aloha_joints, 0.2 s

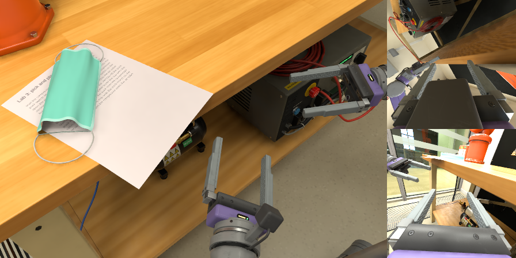R joints 16 19 148 93 73 76, 424 -83 537, 54 84 -7, 84 -54 5, 80. L joints 19 15 154 95 67 57, 395 108 541, 67 -74 -7, 70 61 37, 80. Torso joints 106. Camera 187 366 1023, 50 -37 -78, -63 -78 -3
[0.337, 0.253, 2.694, 1.655, 1.171, 0.998, 1.00, 0.283, 0.331, 2.581, 1.621, 1.282, 1.320, 1.00, 0.106]

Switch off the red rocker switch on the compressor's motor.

[0.341, 0.221, 2.667, 1.661, 1.176, 0.991, 1.00, 0.286, 0.304, 2.558, 1.625, 1.286, 1.312, 1.00, 0.089]
